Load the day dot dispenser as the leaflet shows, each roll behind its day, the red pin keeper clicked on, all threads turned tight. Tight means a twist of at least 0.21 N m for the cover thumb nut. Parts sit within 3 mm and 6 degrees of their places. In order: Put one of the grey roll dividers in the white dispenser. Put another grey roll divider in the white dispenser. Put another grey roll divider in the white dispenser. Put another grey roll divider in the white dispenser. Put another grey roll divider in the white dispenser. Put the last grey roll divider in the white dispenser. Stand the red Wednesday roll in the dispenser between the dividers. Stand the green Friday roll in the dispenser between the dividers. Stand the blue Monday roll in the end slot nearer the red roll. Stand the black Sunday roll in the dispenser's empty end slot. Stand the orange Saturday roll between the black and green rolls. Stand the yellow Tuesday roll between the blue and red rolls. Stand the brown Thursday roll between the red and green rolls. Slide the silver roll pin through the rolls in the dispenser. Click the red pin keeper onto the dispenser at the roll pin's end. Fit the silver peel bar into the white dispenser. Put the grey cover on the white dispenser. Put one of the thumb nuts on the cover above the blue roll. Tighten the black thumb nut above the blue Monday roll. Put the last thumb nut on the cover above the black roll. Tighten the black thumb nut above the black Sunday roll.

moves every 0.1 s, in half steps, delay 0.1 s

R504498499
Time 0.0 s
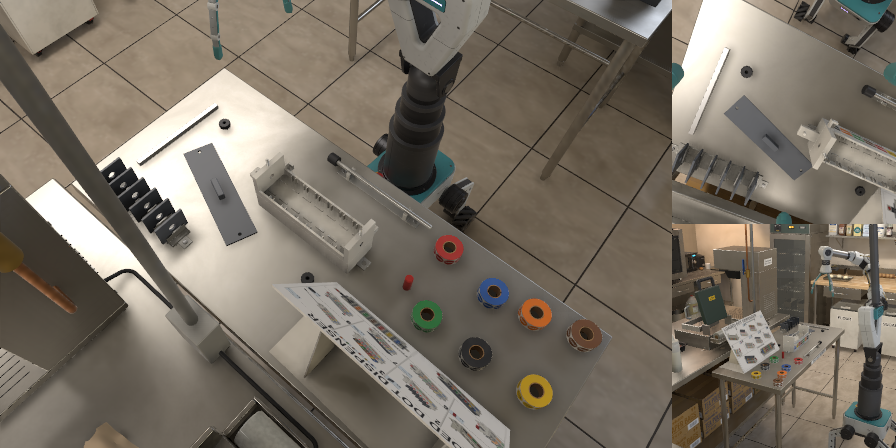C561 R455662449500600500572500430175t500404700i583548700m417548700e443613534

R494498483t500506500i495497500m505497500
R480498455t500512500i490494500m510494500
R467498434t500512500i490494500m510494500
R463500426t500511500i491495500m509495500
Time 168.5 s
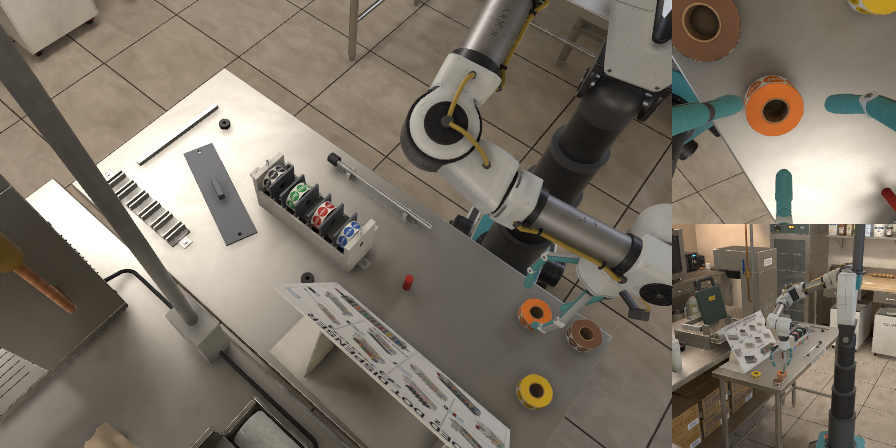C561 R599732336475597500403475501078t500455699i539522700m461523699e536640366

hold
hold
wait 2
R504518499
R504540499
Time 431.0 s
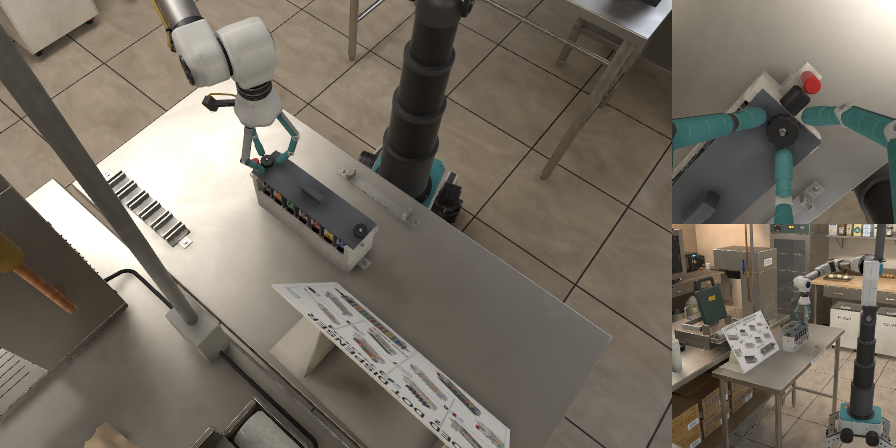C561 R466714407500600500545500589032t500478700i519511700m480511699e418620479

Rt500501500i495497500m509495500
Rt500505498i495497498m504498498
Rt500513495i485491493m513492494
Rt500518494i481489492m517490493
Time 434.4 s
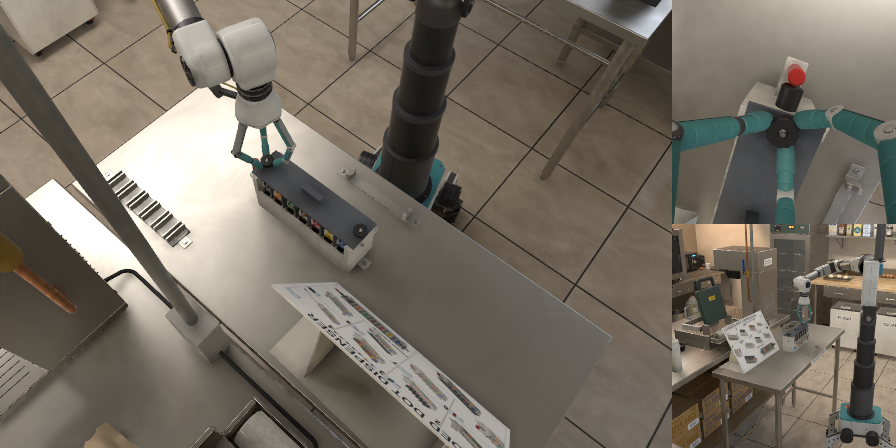C561 R466714407500600500578500562021t500483699i514507699m486510699e419622479

R502496502500518500500
R502496502500532500500i472492489m519476489e495494507
R502496502500530500500
hold
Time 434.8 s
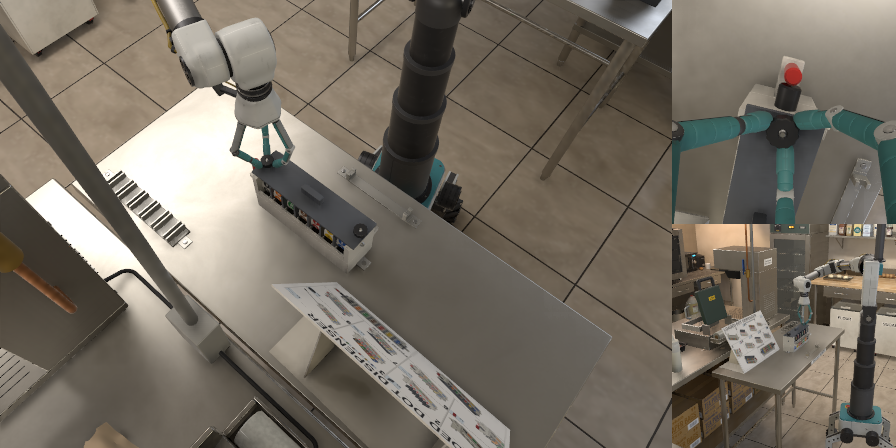C561 R466714407500600500586500551021t500483699i514507699m485510699e418621479

hold
Ri472493489m518475489
hold
R502496502498504500500
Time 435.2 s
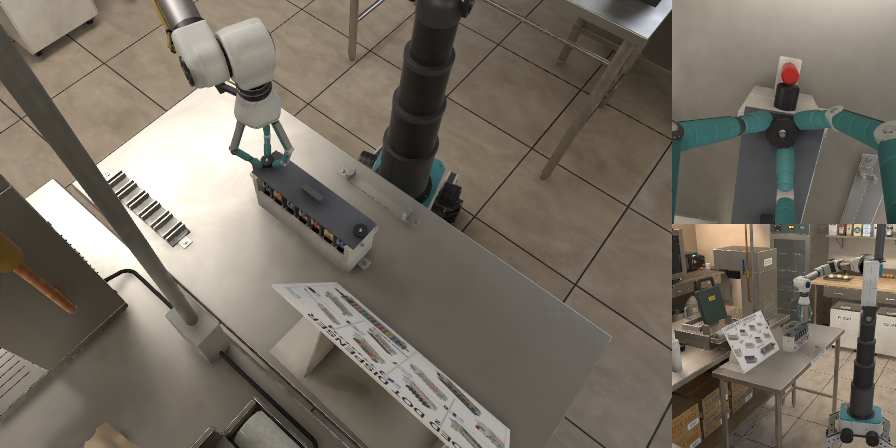C561 R466714407500600500587500549021t500483699i514507699m485510699e418621479

R502496502498514500500
R502496502500524500500i471493489m518474489
hold
R502496502500512500500
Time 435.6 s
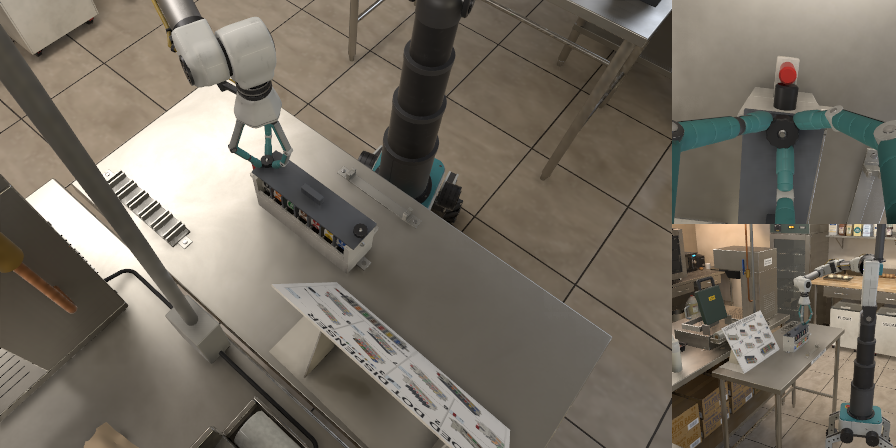C561 R466714407500600500591500541021t500483699i514507699m485510699e418621479

hold
Ri471494489m518473488
hold
R502496502500504502500
R502496502500514502500
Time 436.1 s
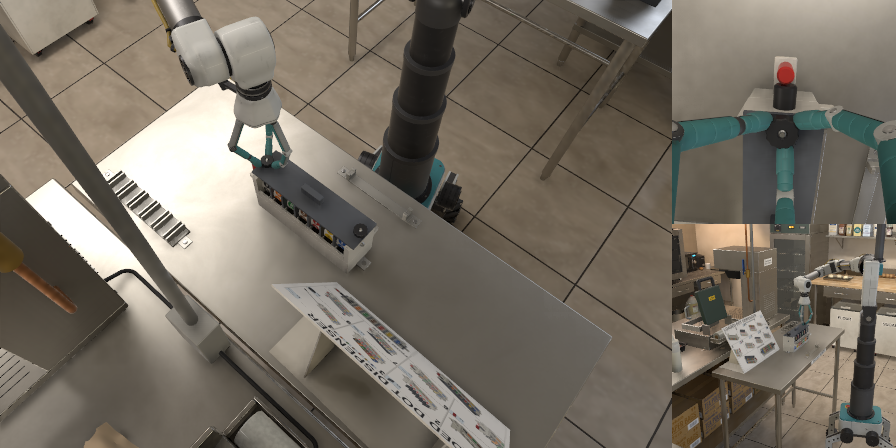C561 R466714407500600500592500540021t500483699i514507699m485510699e418621479

R502496502500522500500
R502496502500522500500i471495489m518472488
hold
hold
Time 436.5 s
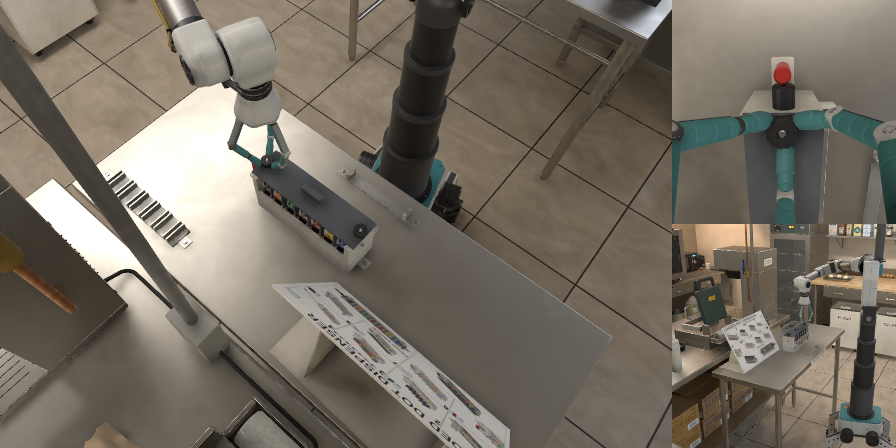C561 R466714407500600500595500531021t500483699i513507699m485510699e418622479

hold
hold
R502496500500514500500i471496489
R502496500500522500500
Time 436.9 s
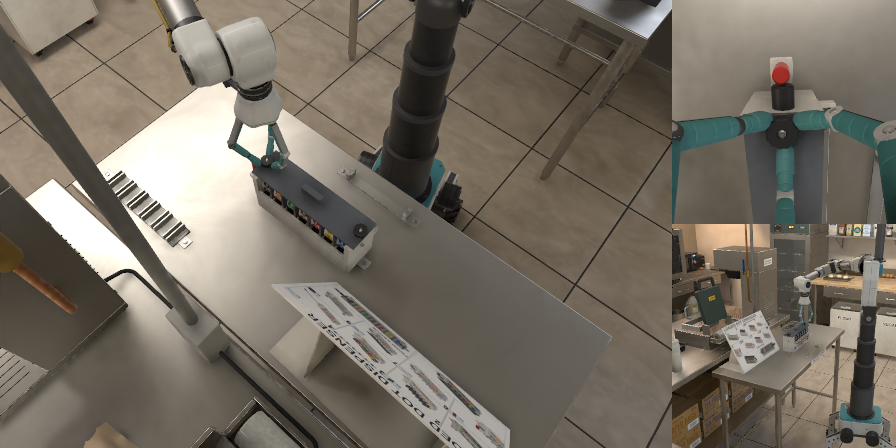C561 R466714407500600500596500529021t500483699i513507699m485510699e418622479

R502496502500522500500
hold
R502496502t501519494i470497489
Ri469496488m525485488
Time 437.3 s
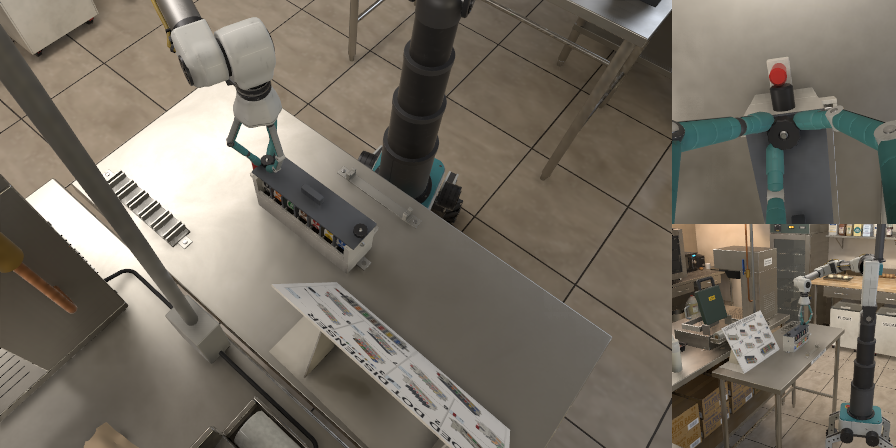C561 R465715407500600500598500520018t500487698i512510699m491486692e418622480

Rt500514496i471490488m517510498
Rt500511496i482492493m508501498
Rt500502499i495497498m504502500
Rt500497501i502500501m500499500
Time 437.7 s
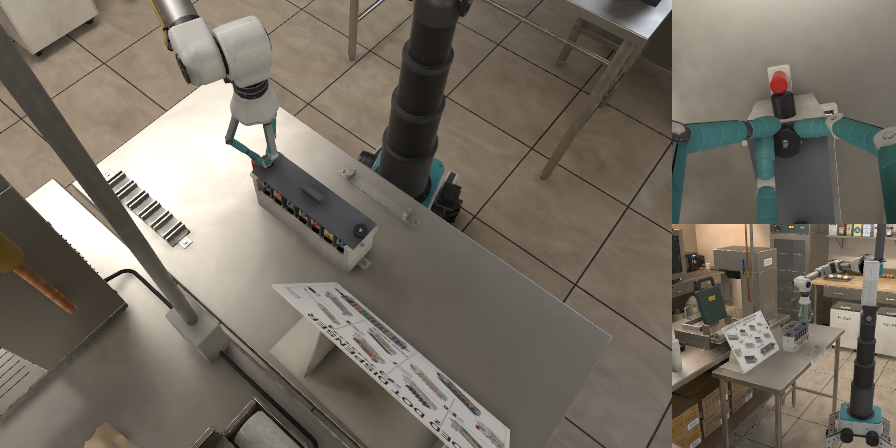C561 R464715408500600501598500519015t500489697i509511699m492485692e418622480

Rt500497500i502501500m499501500
Rt500498500i502502500m499502500
Rt500499499i501502499m498503500
Rt500496499i504503499m494509502
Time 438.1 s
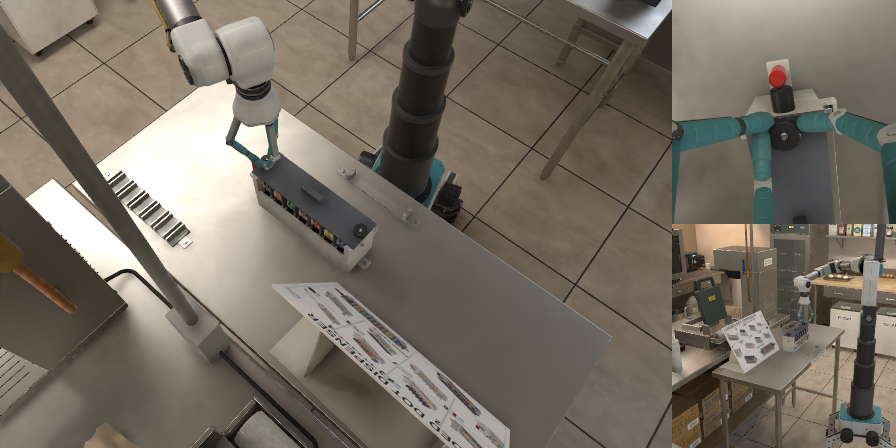C561 R465714407500600500598500519024t500483698i514512699m489485692e419622479

Rt500491500i508503500m487513505
Rt500490501i508501500m487524507
Rt500495502i504499501m488525507
Rt500500501m498515503
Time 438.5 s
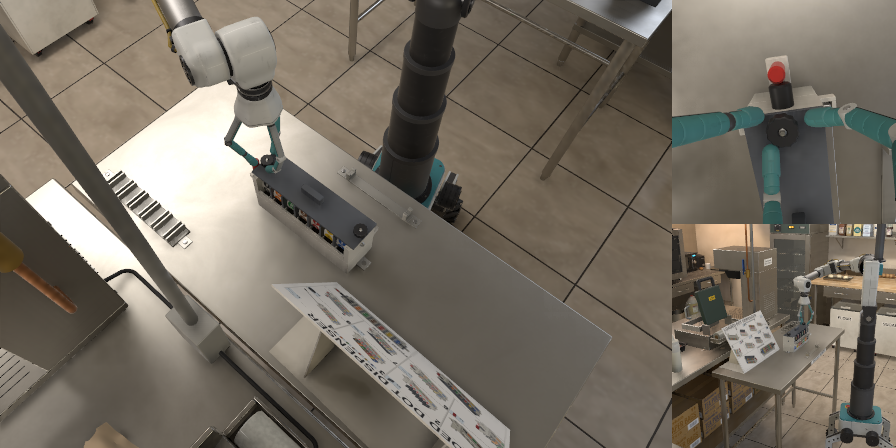C561 R466714407500600500598500519040t500473699i522514699m475509699e419622479

Rm502504500
Rm504499500
hold
hold
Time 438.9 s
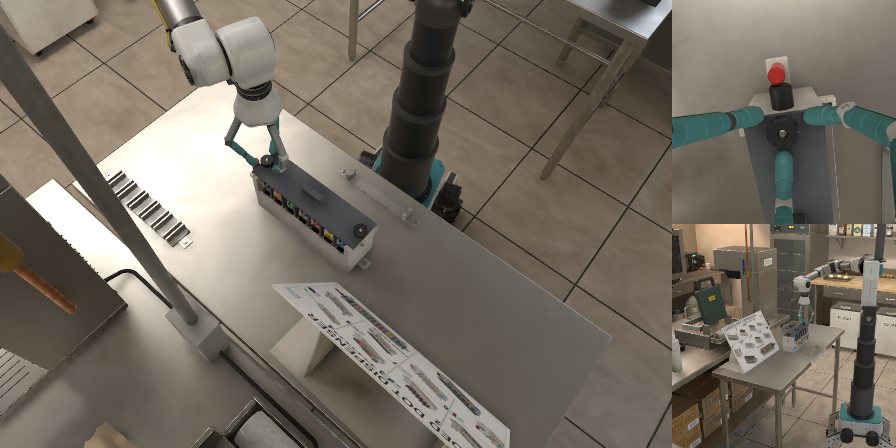C561 R466714407500600500598500519039t500474699i522513700m478513700e418622479

hold
R502496502
R502492502
R502488502
R504484501
R504484501
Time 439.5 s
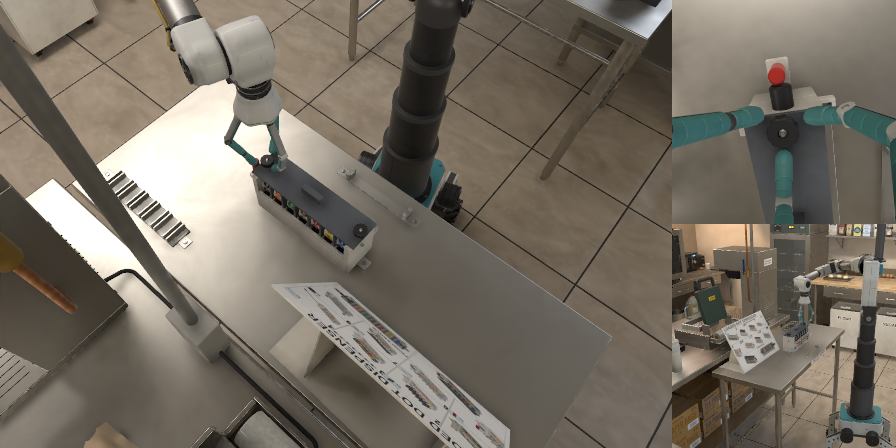C561 R466713407500600500598500519038t500474699i522513700m478513700e418622480

hold
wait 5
R504498499
hold
hold
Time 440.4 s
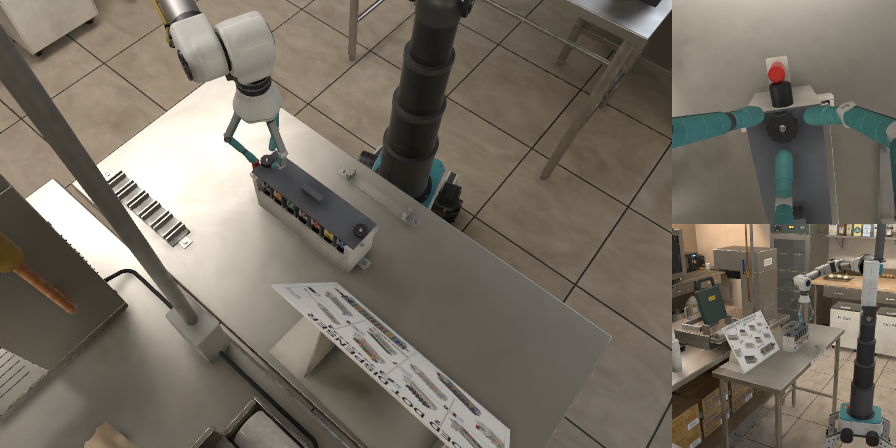C561 R466712407500600500598500519038t500474699i522513700m478513700e418621479

R502498502
hold
hold
R502498502500478500500
R502496502500456500500
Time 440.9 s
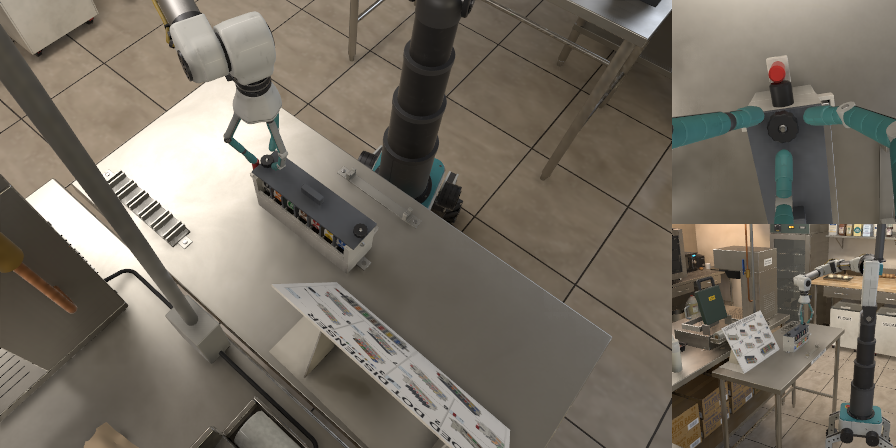C561 R466712407500600500598500522038t500474699i522513700m478513700e418621479

R502496502500432500500
R504494501500416500500
R504496501500408500500e498488500
R504494499500410500500
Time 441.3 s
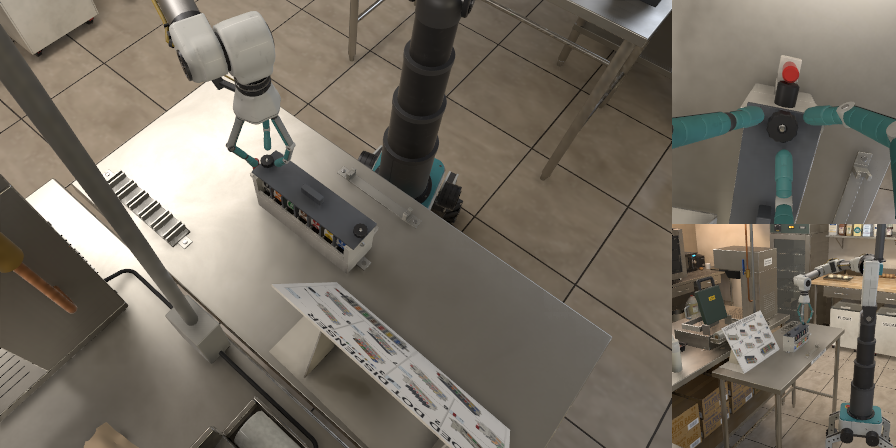C561 R466712407500600500577500563038t500474699i522513700m478513700e418620479

R502494500500422500500
R502496502500440502500
R502498502500464500500
hold
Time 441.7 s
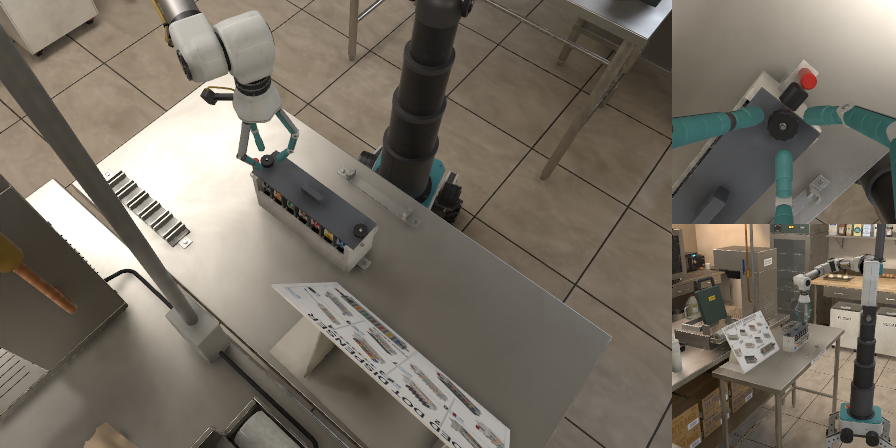C561 R466711407500600500547500588038t500474699i522513700m478513700e418619479

hold
hold
hold
R502504502
R502510502
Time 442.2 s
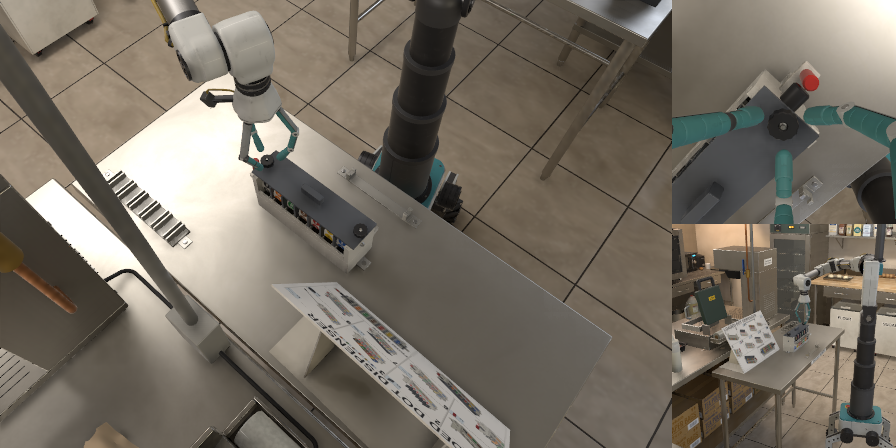C561 R466711407500600500545500589038t500474699i522513700m478513700e418619479

R502516502
R504516501
R504510501
R504504501
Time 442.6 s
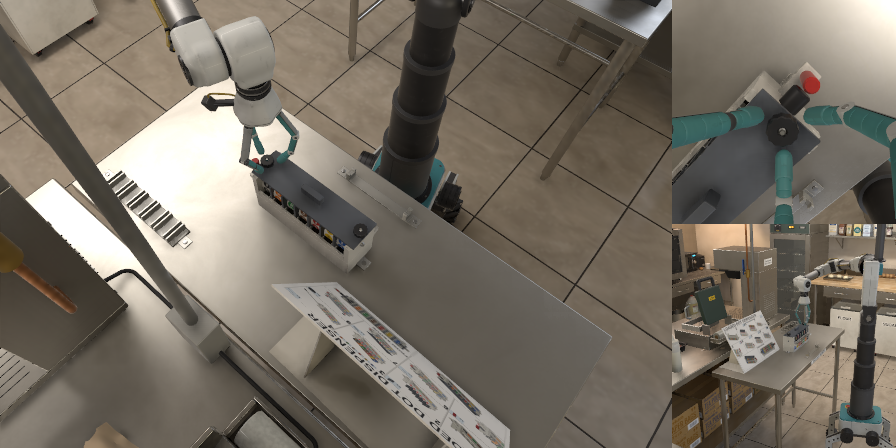C561 R466714407500600500545499589038t500474699i522513700m478513700e418620479

hold
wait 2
Rt500505500i495497500m505497500
Rt500511500i490494500m510494500
Rt500512500i490493500m511494500
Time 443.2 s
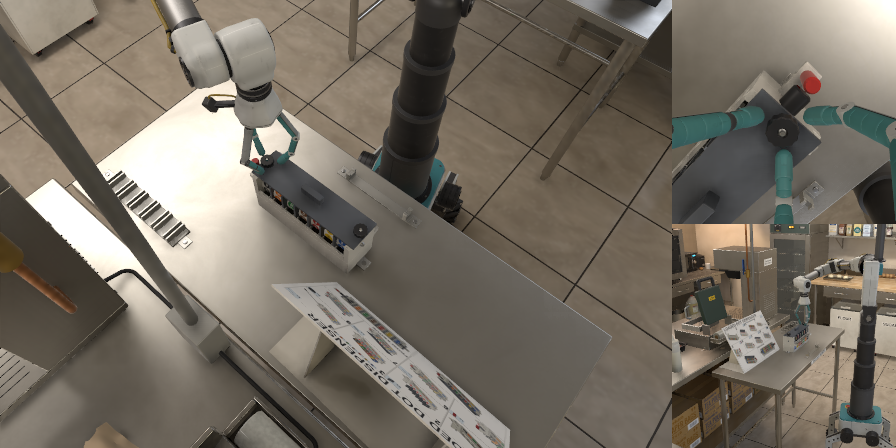C561 R466715407500600500545499589032t500477699i519512700m481511700e418620479

Rt500501499i498498499m502499499
Rt500507496i491494495m509494495
Rt500514494i483490492m517489492
Rt500518494i480488491m521488491
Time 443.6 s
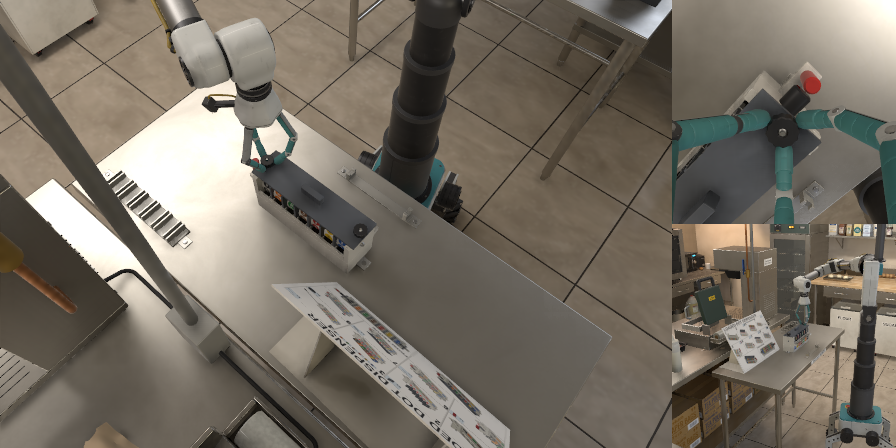C561 R466715407500600500545499589023t500481699i514509699m485509699e418620479

Rt500517495
Rt500516495
hold
Rm520487492
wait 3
R502496502498516502500
R502496502498544502500
R502496502500556500500
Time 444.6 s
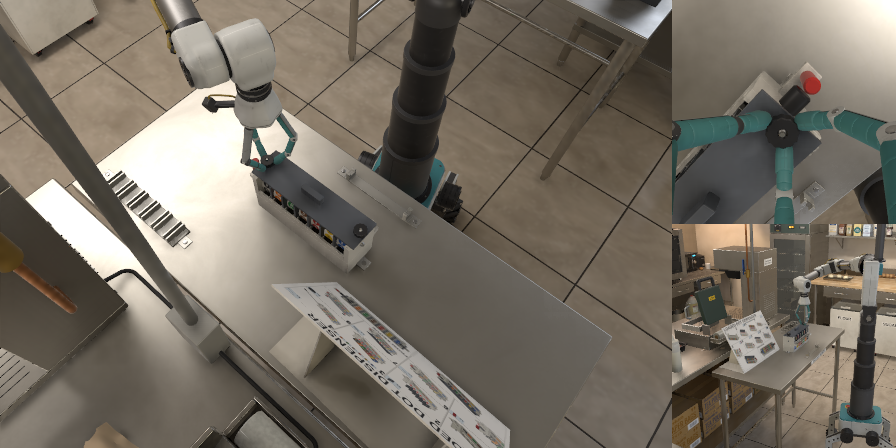C561 R466715407500600500550500587021t500482698i514508699m486509699e419621479

R502496502500540500500i480490492m518485492
Ri478492492m516483492
Ri477494492m514482492
hold
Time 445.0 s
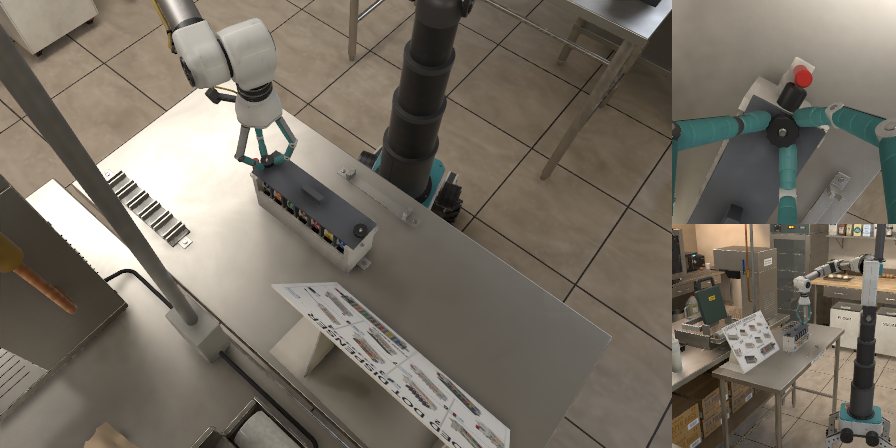C561 R466715407500600500567500574021t500482698i516505699m488511699e419621479

Ri476495492m514481492
R502496502500508500500
R502496502500520500500i476496492m513479492
R502496502500524500500
Ri475497492m513478492
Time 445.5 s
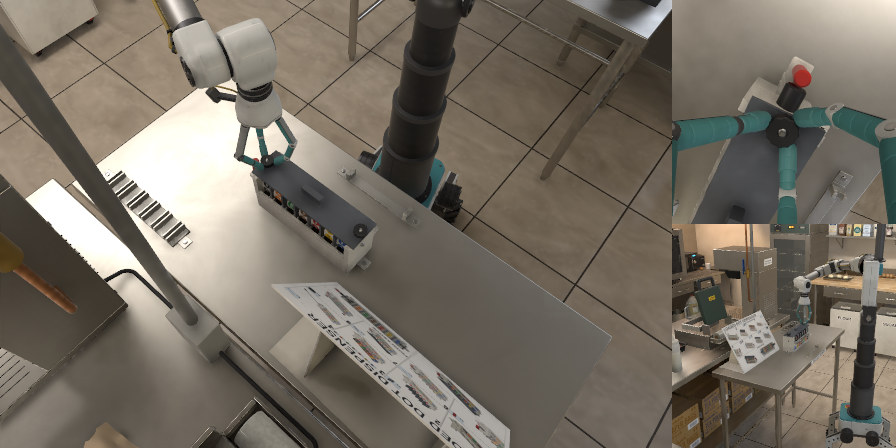C561 R466715407500600500572500570022t500482698i516506699m488511699e419622479

Ri475498492
Ri475499492m512476491
hold
Ri474500492m512475491
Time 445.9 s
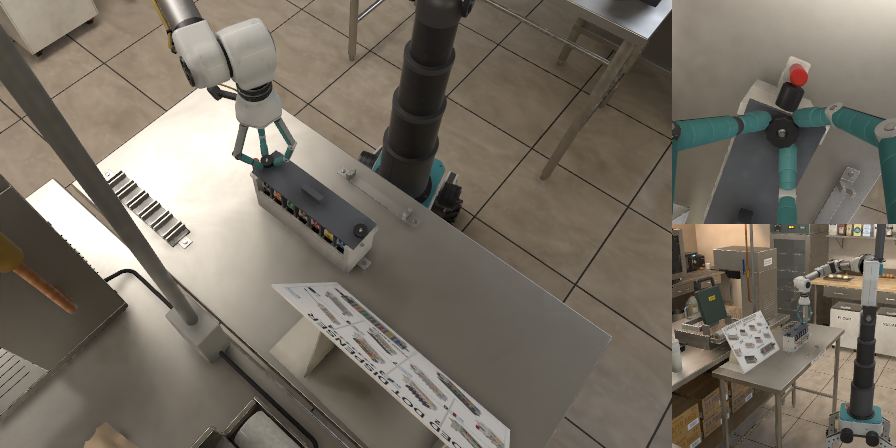C561 R466715407500600500574500567022t500482698i516505699m487511699e419622479

hold
R502496502500504500500i473500491m516481491
R502496502500514500500i473500491m518484491
R502496502500522500500e498496502
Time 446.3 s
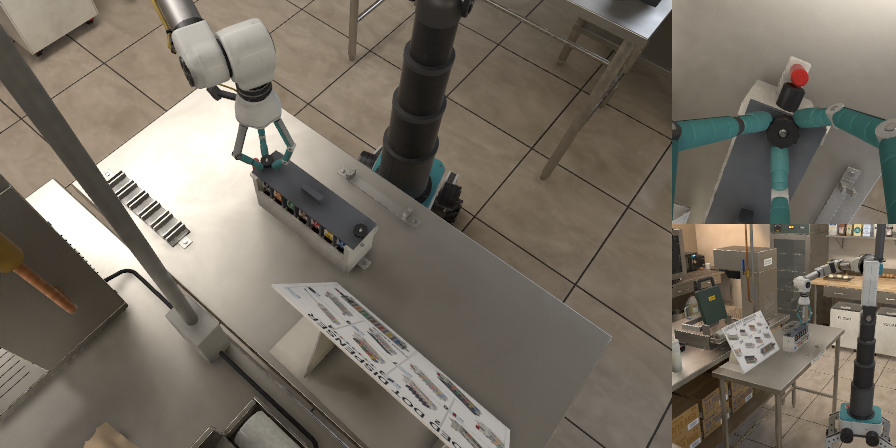C561 R466715407500600500576500565022t500482698i516506699m484505699e419622479

R502496502500522502500
Ri472501491
hold
hold
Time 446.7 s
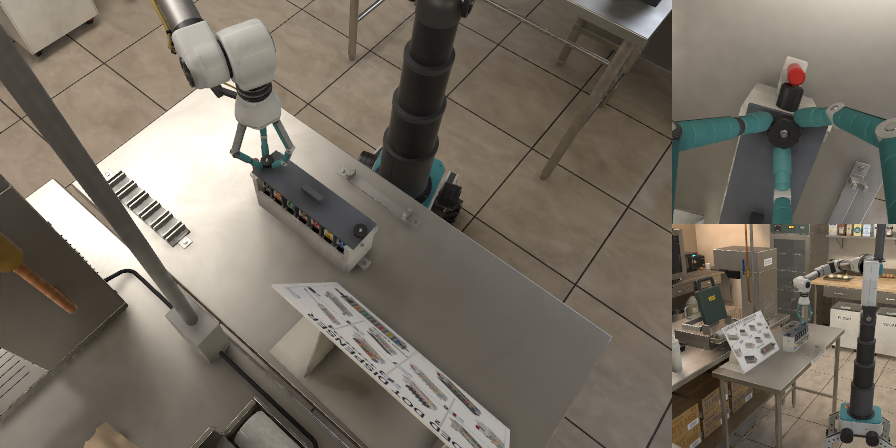C561 R466715407500600500581500558022t500483698i516507699m484507699e419621479

hold
R503496503500520500500
R503496503500534500500t501514495i479491491m517483491
R503496503500532500500i479490491
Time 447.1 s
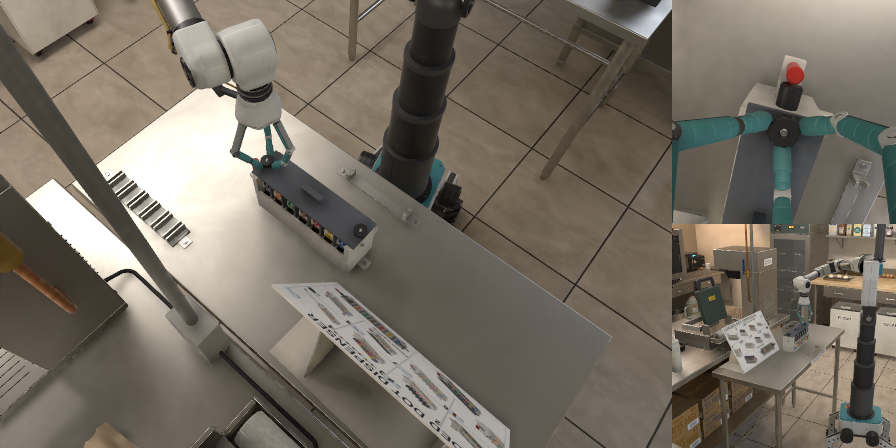C561 R466715407500600500586500552022t500482698i512513699m485507699e419622479

hold
hold
Ri480492492m517483491
hold
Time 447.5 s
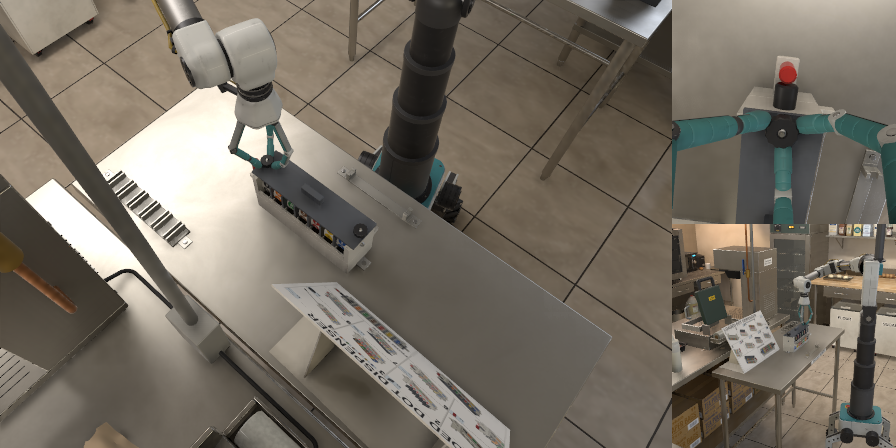C561 R466715407500600500589500545022t500481698i512510698m485508699e419622479

hold
Ri480491492
hold
R500494502
Ri481490492
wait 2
R500496500498520500500
R500496500498534500500
R500494502500532500500i481489492m518483491
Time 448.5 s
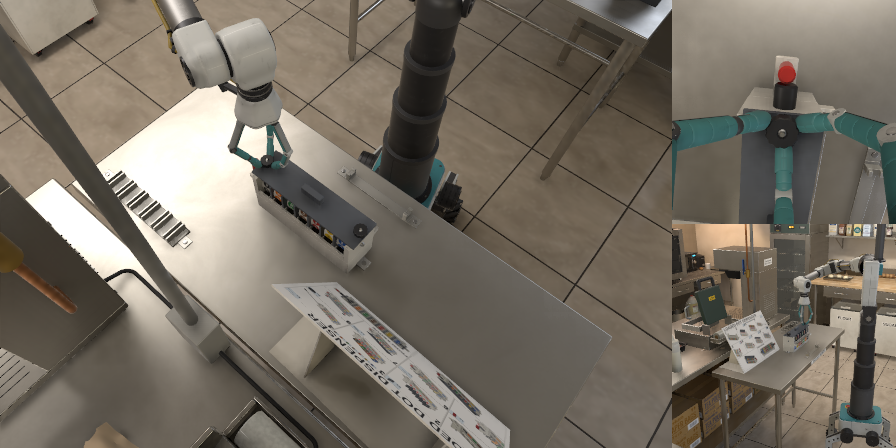C561 R466715407500600500593500537021t500482698i513509698m486509699e419622479

hold
Ri480491492m516480491
hold
hold
R500496500500514502500
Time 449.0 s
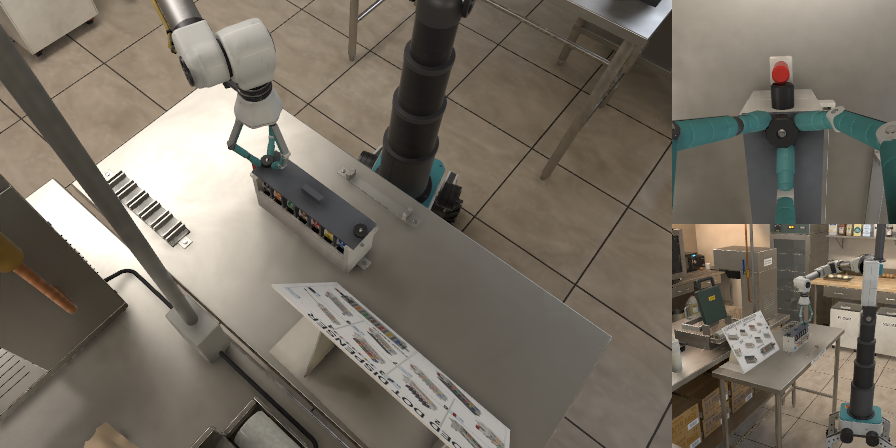C561 R466715407500600500595500531021t500482698i514508698m486510699e419622479

R500496500500524502500
R500496500500522500500i479492492m515478491
hold
hold
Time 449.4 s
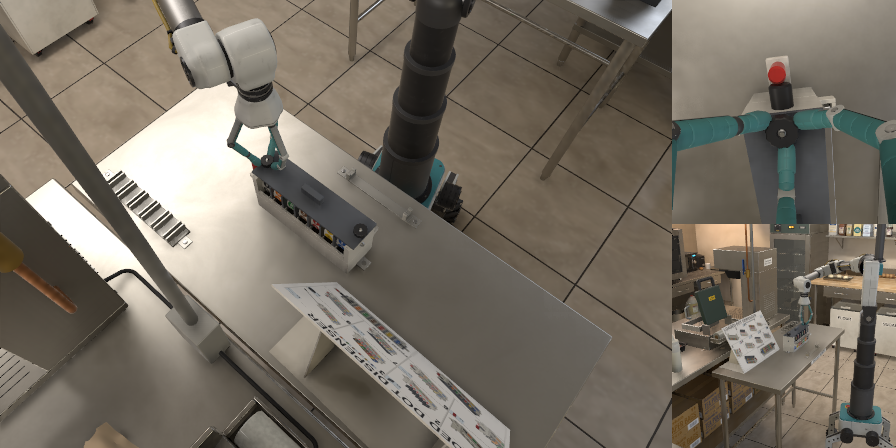C561 R466715407500600500598499521021t500482698i514507698m487510699e419623479

Ri478495492m514476490
hold
Rt500512497i483496495m511482494
Rt500504499i494499498m504494498
Rt500499500i501500500m499500500
R500496502t500499500i501500500m499500500
Rt500498500i501501500m498499500
R502496502t500497500i501501500m498499500
Rt500494500i506504500m493501500
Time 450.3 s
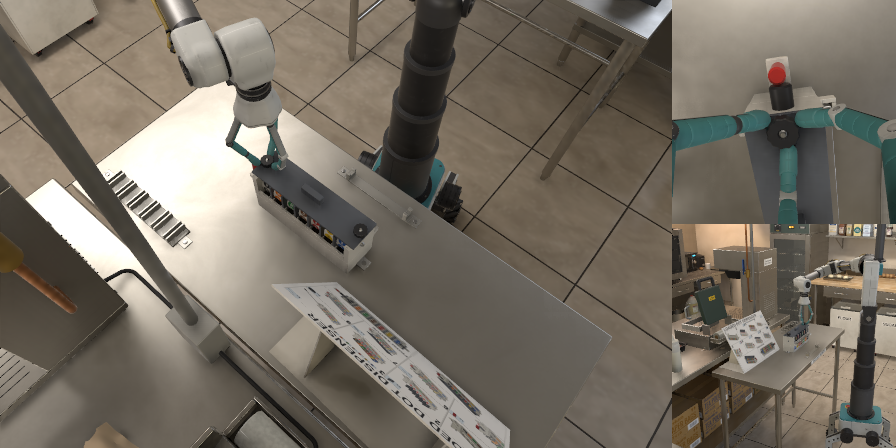C561 R466714407500600500598499520027t500480698i517508699m485513699e419623480

Rt500490501i510506500m487504500
Ri509506500m489504500
Rm495502500
hold
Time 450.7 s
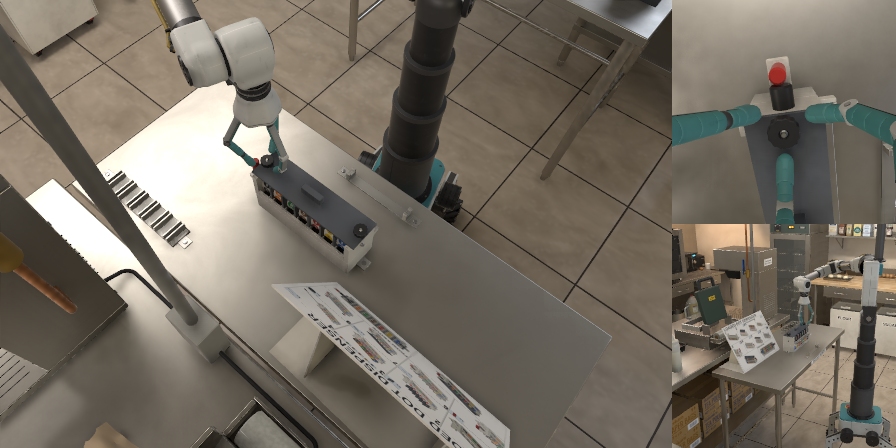C561 R466714407500600500598500520049t500470699i526515699m473516699e419623480

hold
R504494501m500499500
R504478501
R505458503
R510438510
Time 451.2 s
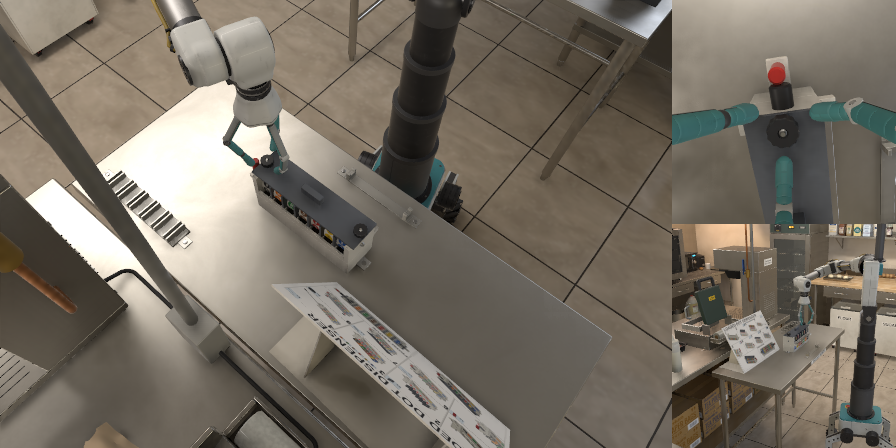C561 R466713407500600500598499520050t500469699i527515699m472516699e418622480

R517424519e490466512
R525416529
R533412536500500502500
R538410541
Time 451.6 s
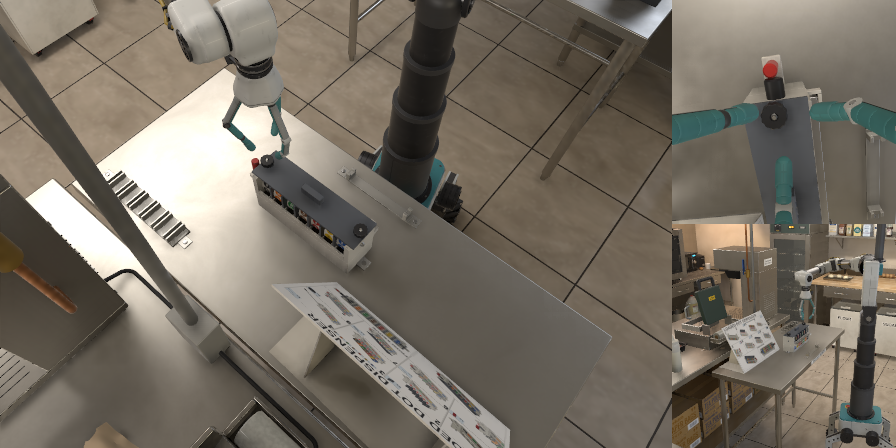C561 R468700410500600500598500520050t500469699i527515699m472516699e417616482

R536410541
R533420536
R527436531
R519462518
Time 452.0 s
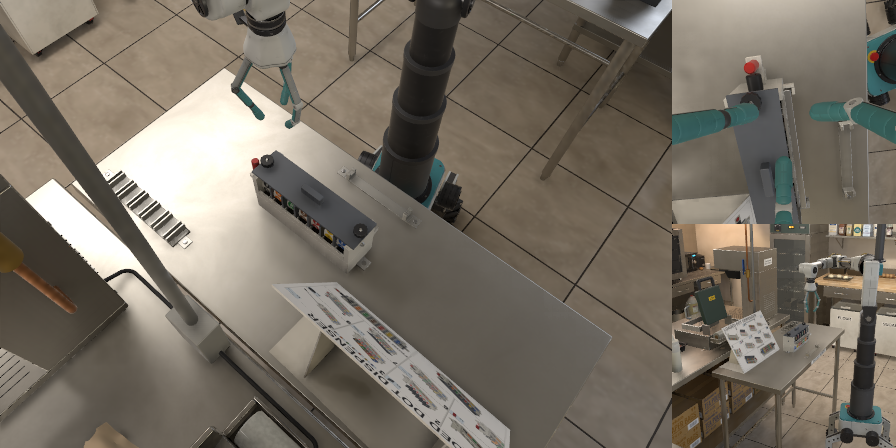C561 R474685417500600500598501520050t500469699i527515699m472516699e416611483

hold
R503494503
hold
hold
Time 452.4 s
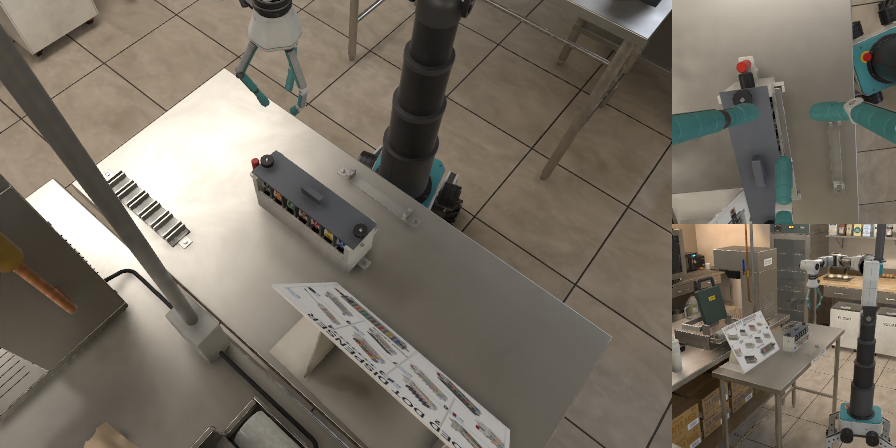C561 R475682418500600500598500520050t500469699i527515699m472516699e416610483

hold
R504498501
hold
R506500501
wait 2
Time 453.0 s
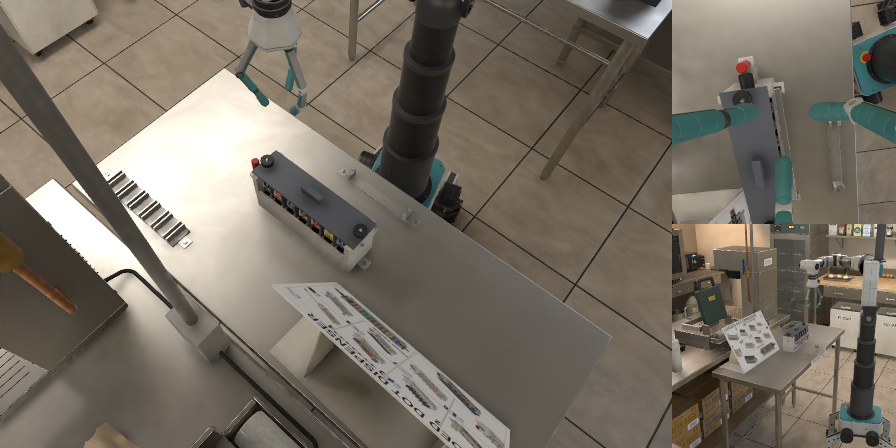C561 R476682418500600500598500520050t500469699i527515699m472516699e416610483

hold
hold
hold
hold
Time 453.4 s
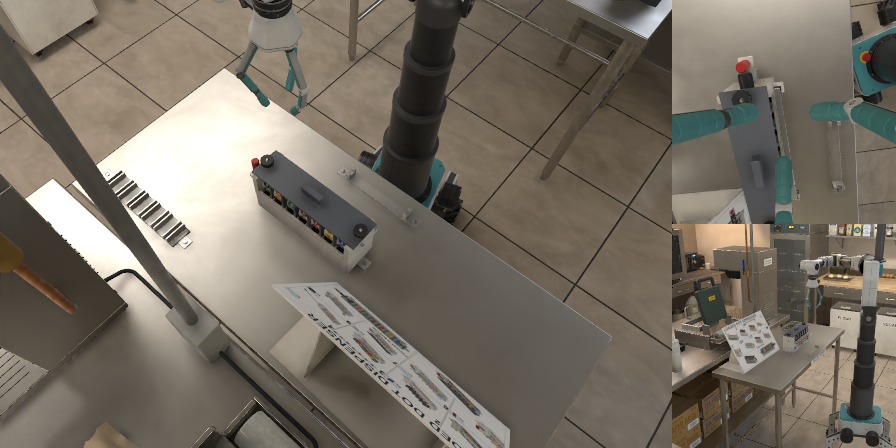C561 R476682418500600500598500520050t500469699i527515699m472516699e416610483

hold
hold
hold
hold
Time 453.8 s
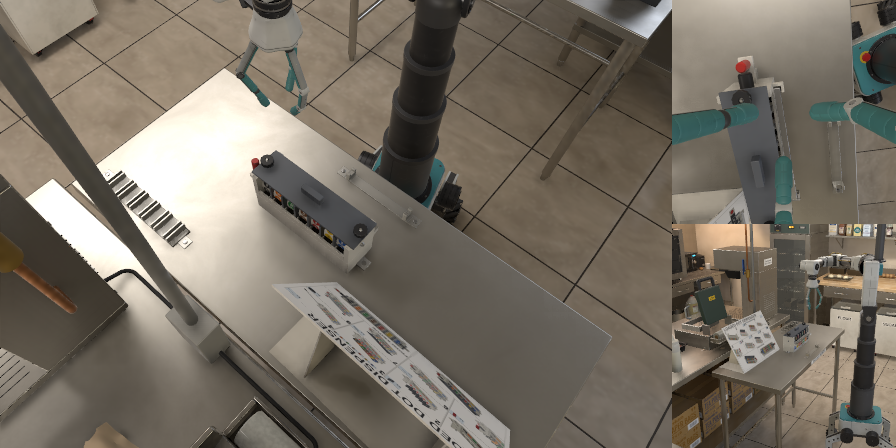C561 R476682418500600500598500520050t500469699i527515699m472516699e416610483

done
